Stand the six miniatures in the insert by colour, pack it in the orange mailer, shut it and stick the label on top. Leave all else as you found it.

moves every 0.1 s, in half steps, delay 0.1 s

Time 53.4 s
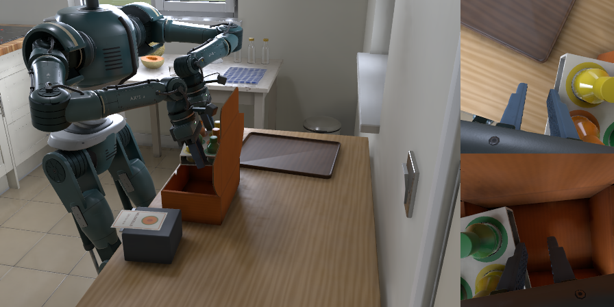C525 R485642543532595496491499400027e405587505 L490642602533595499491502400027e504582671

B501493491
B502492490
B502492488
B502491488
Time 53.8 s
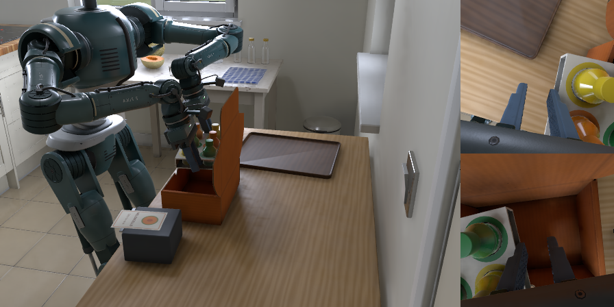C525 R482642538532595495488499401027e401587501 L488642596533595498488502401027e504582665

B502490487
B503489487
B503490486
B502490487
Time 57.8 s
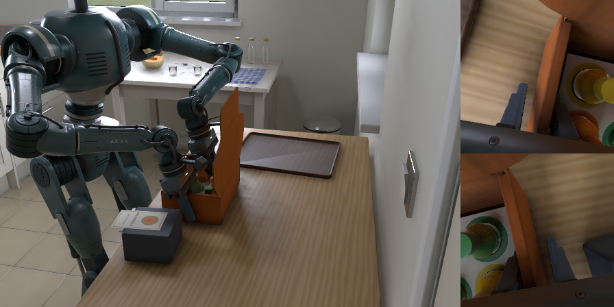C525 R481665515531595492477499403028e394598495 L494665573532594493478500402029e503594646

R499466498502500499500 L499468506
R500432500 L500434503e509460505
R500418500 L500418503
R499420498500496500500 L501420502500504500500
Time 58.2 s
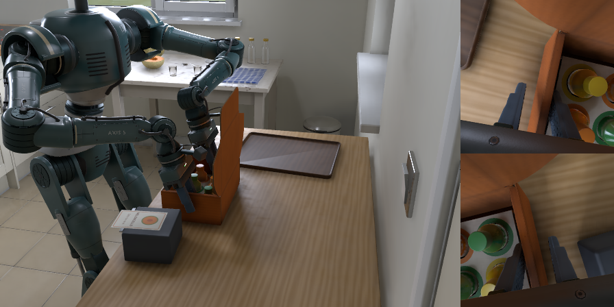C525 R481653515532594493477500403030e394593493 L494654574532594492477499403030e505587647

R503426495500482500500 L507426505500516500500
R508432488500466500500 L509432508502532499500
R510438481498452501500 L514438511502548499500
R512440480498442501500 L519442513503560500500
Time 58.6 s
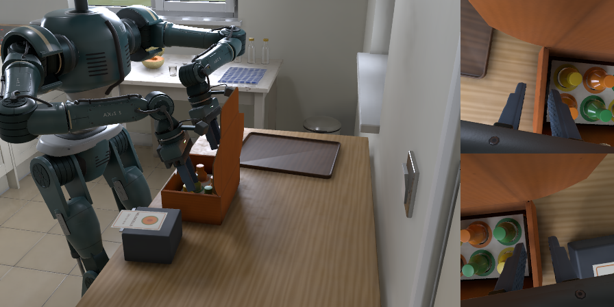C525 R482639513533595500500500400030e392587492 L496639576530594485457500410030e507579654

R512442480498436501500e502486499 L520442515501564502500e505462560
R512442480500434500500e514474501 L518442516500564500500
R511444478500434500500e521472504 L518442516502564499500
R511442476497436500500e525470505 L518444516502564499500
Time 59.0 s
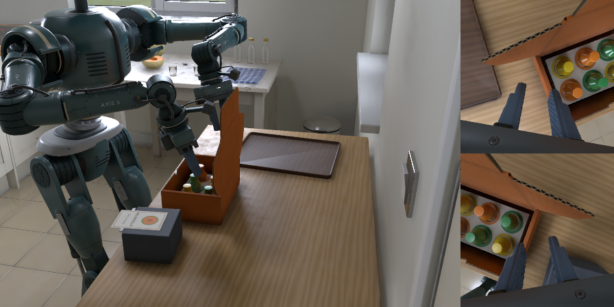C525 R485626509529595515546500411030e395582492 L500626579519595474420500440030e507572666

R511446478497436500500 L518446516502564499500
R514448479498434501500 L520448515500564500500
R520460481498436501500 L526458510500564500500
R529472482497436500497 L534472503502564499497
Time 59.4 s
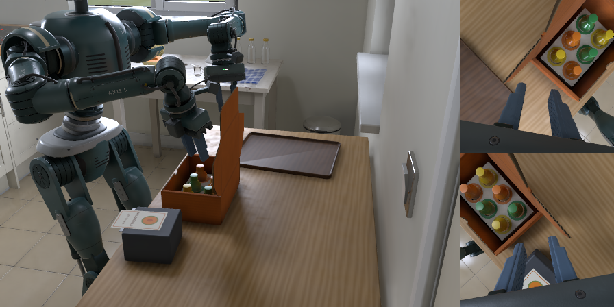C525 R488615504518595526581500442030e404577496 L505615582505595468402500482030e507570674

R540490483499438498497 L542490497502562499500e501500494
R547504485500444500500 L545504492502556499500
R533508493498462501500 L533506493502538499500
R514504499 L514504499
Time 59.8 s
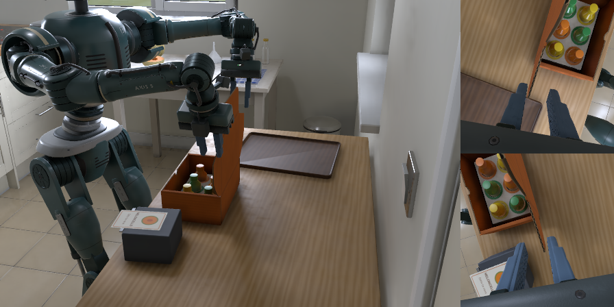C525 R496615501507595531597501477027e421574506 L513615581493595469402499520027e507571672

hold
R497500497 L497500500499500498500
hold
hold
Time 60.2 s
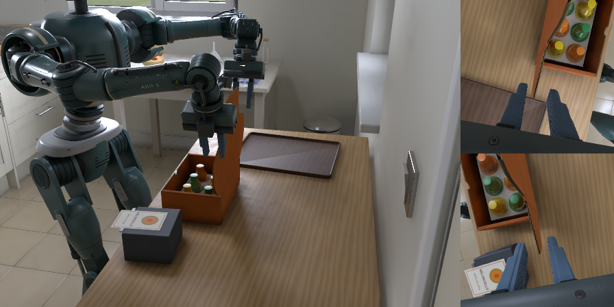C525 R496615501507595530598500478027e421574506 L513615581493595469402500522027e507572672

hold
R498508491488500502500 L500512497512498498500
R499516486478500505500 L501526494522498495500
R500526490477500503500 L501534492525500495500
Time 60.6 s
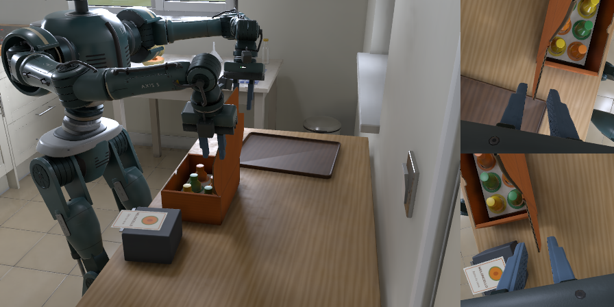C525 R496616500505597523598500478027e421574506 L513617580495597476402500521027e507571668

R501532502480500504500 L499534493520500496500
R500522503 L499522496510500497500
R500508503
L498500501500500500500
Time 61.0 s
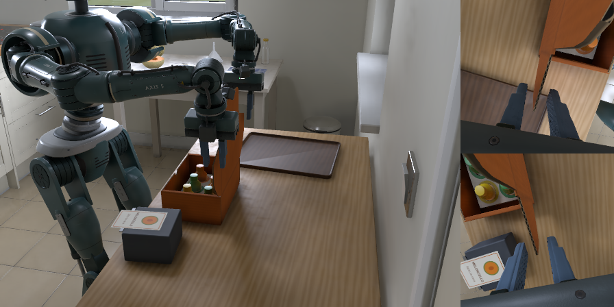C525 R496621500503599514598500478027e421575506 L513622579497599485402500521027e507571662

R500500500500500500473 L498500501500500500473
L500500500
hold
hold
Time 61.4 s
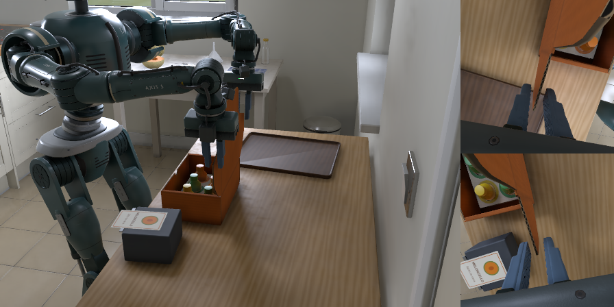C525 R496621500503599514597500478010e421575506 L513622579497599485402500521009e507571663

hold
hold
hold
hold
R494500502500516500500 L493500501500486500500
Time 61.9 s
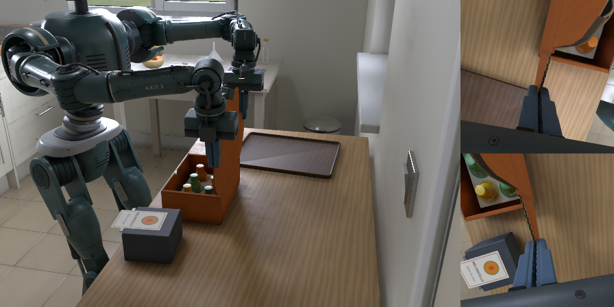C525 R496621500503599514598500478002e421575506 L513622579497599485402500521002e507571662

R488500505500534500500 L486500501500468500500
R481500508500548500500 L479500499500452500500
R478500511500558500500 L475500497500444500500e499488496
R479500515501564502500 L475500495500438503500e499486496
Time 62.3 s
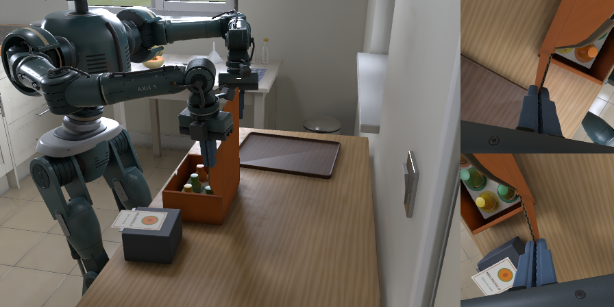C525 R492621501508599512586499449002e414577501 L509622580502599485401500490002e507570663

R480500516501566502500 L472500492500434503500
R482500520501566502500e469498481 L474500487501434502500
R482500520502568499500e473496483 L475500485500434500500
R486500521502568499500 L479500484500434500500
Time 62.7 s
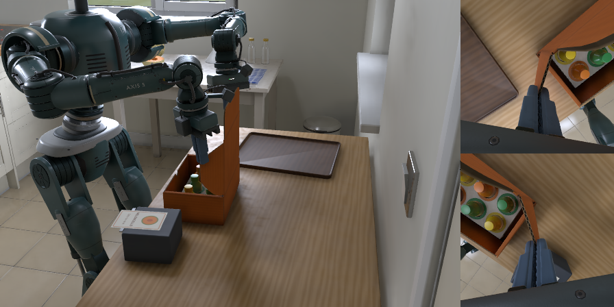C525 R488621506512599507553500415002e407577497 L504622577508599488417500445002e507568659

R489500522503568500500 L479500481498434501500
R493500524501570502500 L484500480500432503500
R496500524500570500500 L485500479500434503500e492486462
R499500521500566500500 L488500479498436501500e491486461
